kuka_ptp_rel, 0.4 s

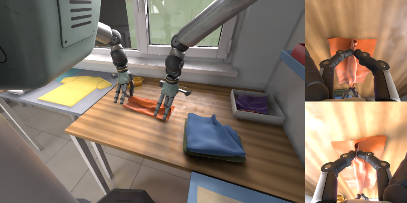R joints 79 53 -123 108 -45 -18 -15, 413 -271 45, 5 8 -100, -90 43 -1, 0, tips 0 -9 145, 23 103 129, 0 9 145, -23 103 129. L joints 78 -2 -119 63 -52 8 -48, 523 -52 48, -6 -14 -99, 90 -44 0, 0, tips 0 4 143, 23 -103 129, 0 -14 145, -23 -103 129. Torso joints 836. Base. Camera -160 -244 482, 81 8 -58, 6 -100 -5

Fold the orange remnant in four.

R: PTP_REL {A1 -1.50, A2 -1.76, A3 -0.38, A4 -4.66, A5 2.16, A6 1.76, A7 -2.11}
R: GRIP(0.0)
L: PTP_REL {A1 -2.46, A2 -3.63, A3 -1.89, A4 -8.38, A5 1.18, A6 3.02, A7 -2.75}
